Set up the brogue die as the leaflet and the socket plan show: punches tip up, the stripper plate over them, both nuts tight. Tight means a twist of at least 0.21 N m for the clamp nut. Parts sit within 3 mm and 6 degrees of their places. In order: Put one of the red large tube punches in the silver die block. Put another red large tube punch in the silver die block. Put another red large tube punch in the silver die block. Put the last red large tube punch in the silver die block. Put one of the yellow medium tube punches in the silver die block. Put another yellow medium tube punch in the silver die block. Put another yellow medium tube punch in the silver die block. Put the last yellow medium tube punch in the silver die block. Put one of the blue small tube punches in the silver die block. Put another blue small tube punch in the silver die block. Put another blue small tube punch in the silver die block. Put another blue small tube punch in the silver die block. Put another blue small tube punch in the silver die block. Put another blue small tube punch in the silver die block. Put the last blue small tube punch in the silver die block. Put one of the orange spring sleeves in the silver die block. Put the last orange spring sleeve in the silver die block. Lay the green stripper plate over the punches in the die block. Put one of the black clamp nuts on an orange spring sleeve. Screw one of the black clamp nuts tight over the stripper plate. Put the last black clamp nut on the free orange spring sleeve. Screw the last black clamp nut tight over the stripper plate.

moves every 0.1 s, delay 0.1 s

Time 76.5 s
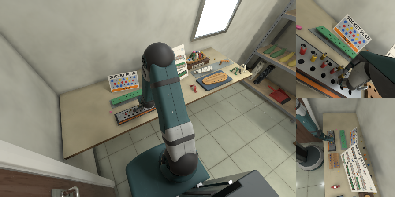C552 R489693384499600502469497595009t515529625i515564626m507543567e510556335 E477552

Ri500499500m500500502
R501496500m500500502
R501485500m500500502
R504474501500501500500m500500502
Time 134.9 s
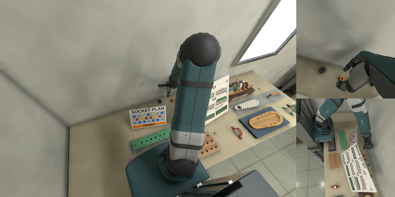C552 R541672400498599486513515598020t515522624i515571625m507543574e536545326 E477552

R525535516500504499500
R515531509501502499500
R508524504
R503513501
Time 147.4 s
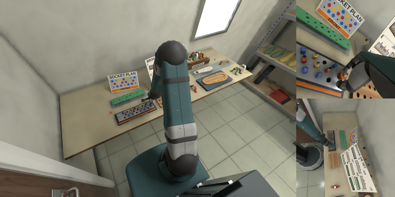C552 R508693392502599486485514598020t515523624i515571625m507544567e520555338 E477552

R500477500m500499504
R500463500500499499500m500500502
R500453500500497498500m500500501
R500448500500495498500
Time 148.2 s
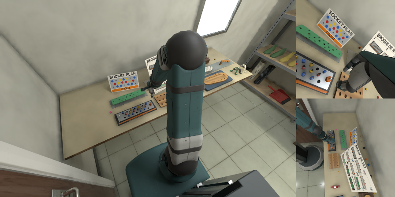C552 R508665392506599487479514597020t515522624i515571626m506543574e523539315 E477552

R507482468
R507494466
R506498473500500500500
R503500485
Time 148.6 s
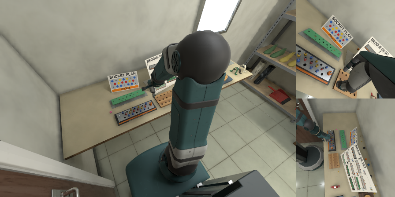C552 R510652383509599487475515596020t515522624i515571626m506543574e526533300 E477552

R502501494
hold
hold
hold
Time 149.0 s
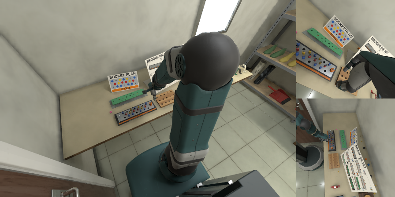C552 R511652377509599488475514596020t515522624i515571626m506543574e526532297 E477552

B504500500
B512500501
B522500503
R499501502 B532500505
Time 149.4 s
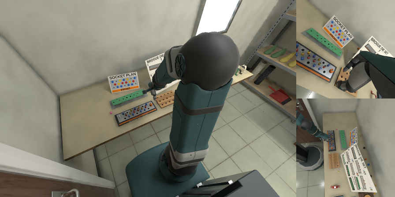C552 R511652377509599488475514596020t515522624i515571626m506543574e526532297 E477552

B542500507
B550500508
B557501509
B563501510
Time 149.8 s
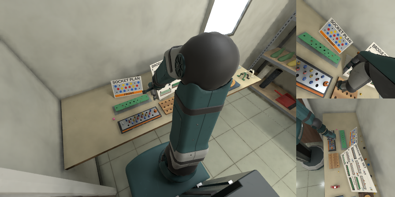C552 R511652377509599487475515596020t515522624i515571626m506543574e527532294 E477552

B568501509
B572501509
B573501510
B573501509
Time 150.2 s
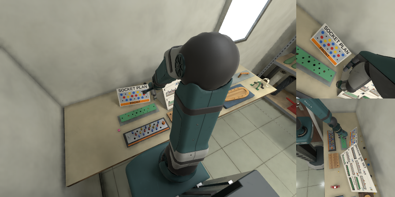C552 R511652377509599487475515596020t515522624i515571626m506543574e526532297 E477552

B571501509
B568501509
B563500508
B557500507
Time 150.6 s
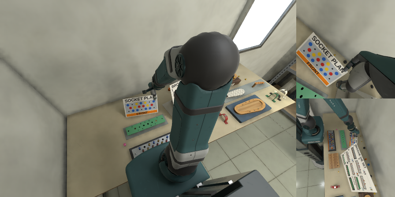C552 R511652377509599487475515596020t515522624i515571626m506543574e526532297 E477552

B549500507
B541500507
B532500505
B522500504
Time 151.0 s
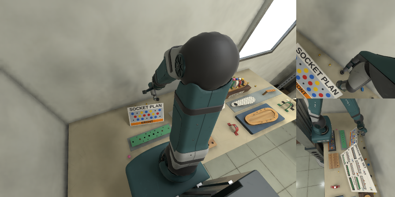C552 R511652377510599487475515596020t515522624i515571626m506543574e527532295 E477552

B511500501
hold
hold
hold
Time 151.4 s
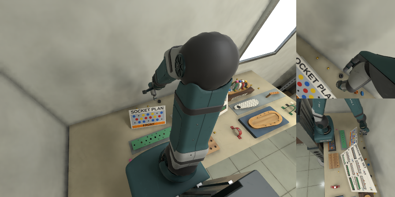C552 R511652377509599487475515596020t515522624i515571626m506543574e526532297 E477552

hold
R510505507500503500500
R521510513500506500500
R532516521500509500500
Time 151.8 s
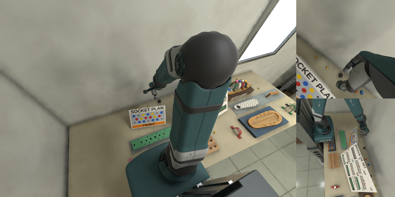C552 R512653378509599487476515596020t515522624i515571626m506543574e527532298 E477552

R538519526500510500500
R542521527500511500500
R544521528500511500500
R545521528500510500500
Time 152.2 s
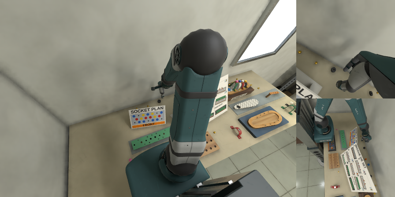C552 R526660387507599485490515598020t515522624i515571626m506543574e529536310 E477552

R546521527500510500500
R546521527500509500500
R545521528501509500500
R544522527501508499500
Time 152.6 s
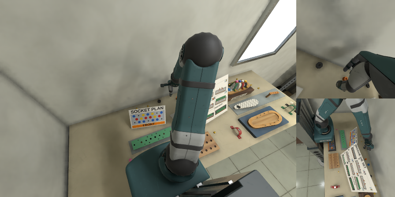C552 R545670400505598483506516598020t515522624i515571626m506543574e536544323 E477552

R543523526500507499500
R535528521500506500500
R526532515501504500500
R516530508501502499500
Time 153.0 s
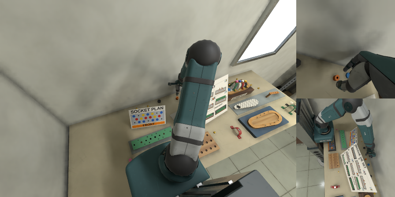C552 R560681409503598483515517597020t515522624i515571626m506543574e544554335 E477552

R508523504
R503513501
hold
hold
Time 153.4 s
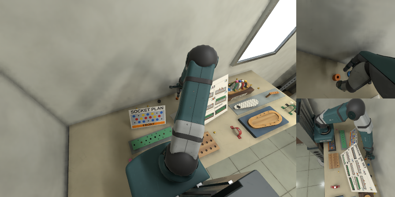C552 R563689411503598483516516597020t515522624i515571626m506543574e547561341 E477552

hold
R501511500500501500500
R502522501
R502525501
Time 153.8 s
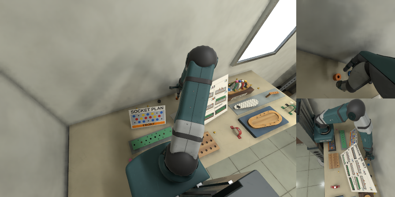C552 R564692411503599483517516597020t515522624i515571626m506543574e547562342 E477552

R501521500
R500512499
hold
hold
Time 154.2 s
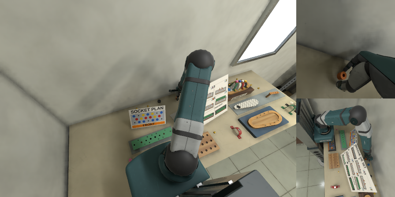C552 R564699411503598483517516597020t515522624i515571626m506543574e549568345 E477552

R499500500
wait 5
Rt500505500i500494500
hold
Ri500494500
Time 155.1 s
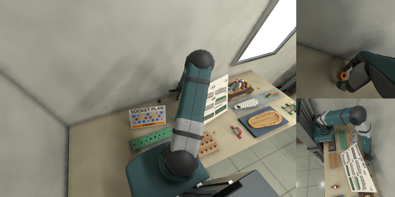C552 R564699411503599483517516597020t515523624i515571626m506543574e548568345 E477552

Rt500504500i500494500
Rt500504500i500494500
Rt500504500i500493500
Rt500501500i500496499
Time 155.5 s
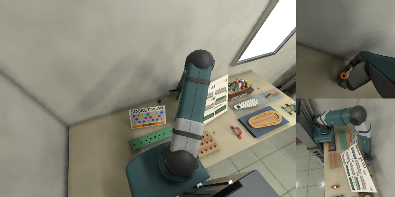C552 R564699411503599483517516597010t515529624i515563626m506543574e548568345 E477552

Rt500505498i501493497m500500499
Rt501510497i502490496m500500497
Rt501511497
R500493500m500500497
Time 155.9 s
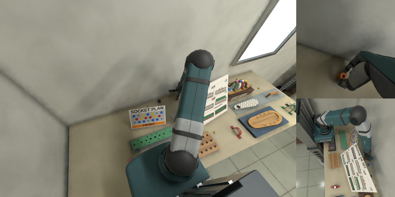C552 R564699411503599483517516597008t515529624i516560625m506543573e548568345 E477552

R500479500m500500497
R499463500m500500497
R499451500500500500500m500500497
R492448496500499500500
